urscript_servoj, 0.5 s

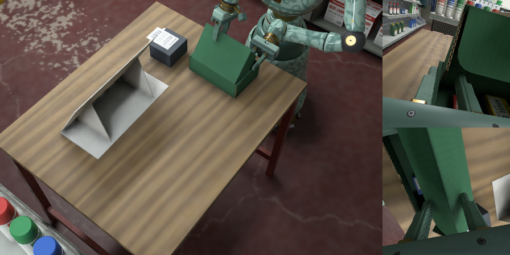R joints 74 14 -67 98 100 -133 34, 514 -37 176, 28 -3 -96, 96 -8 28, 44. L joints 48 33 -92 111 -16 -98 132, 508 110 106, 100 -1 -9, -1 -100 3, 30. Torso joints 312. Base. Camera 1593 639 1459, -44 -33 -84, -61 80 1
servoj([1.2951, 0.2476, -1.1727, 1.7046, 1.7438, -2.3128, 0.5877]) # right
rq_move(152) # right
servoj([0.8452, 0.5808, -1.6012, 1.9380, -0.2836, -1.7109, 2.2964]) # left
rq_move(186) # left
set_torso([0.312])
set_base([0.000, 0.000, 0.0000])

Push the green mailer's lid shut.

servoj([1.3344, 0.2280, -1.1686, 1.5925, 1.9162, -2.3358, 0.5711]) # right
rq_move(153) # right
servoj([0.8265, 0.7018, -1.5561, 2.2186, -0.0542, -1.7770, 2.1921]) # left
set_base([0.000, 0.000, 0.0003])
